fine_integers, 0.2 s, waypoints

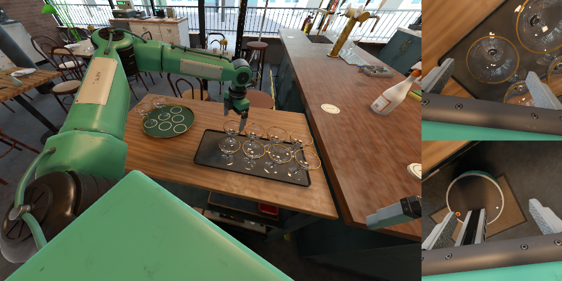R 350 -223 281, 0 -1 -100, 0 -100 1, 110. L 614 228 154, 1 0 -100, -49 -87 0, 110. Base. Camera 144 49 563, 56 36 -74, 53 -85 -1
34960,-22338,28069,31351,-16,41,11000,61396,22806,15374,-30367,8031,-80,11000,0,0,0

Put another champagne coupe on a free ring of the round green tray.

34951,-22302,28078,31365,-10,43,11000,61446,22677,14624,-30378,8036,-133,11000,-8,-3,-3
